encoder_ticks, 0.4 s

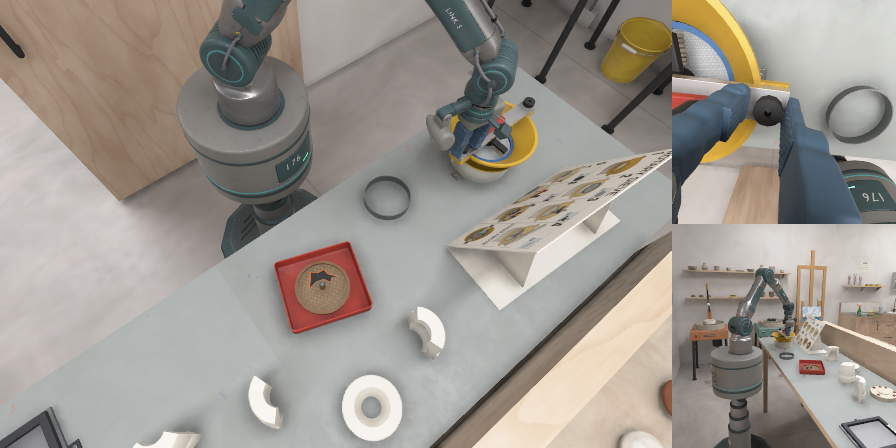R joints -18 30 105 1 45 -135, 538 167 147, 0 1 -100, -45 -89 -1, 34. Torso joints 258. Base. Camera 640 -478 928, -26 36 -90, 81 58 0
1843,2392,3242,2054,2554,508,34,258,0,0,2048

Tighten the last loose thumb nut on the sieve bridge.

1841,2393,3241,2048,2552,441,0,258,0,0,2048
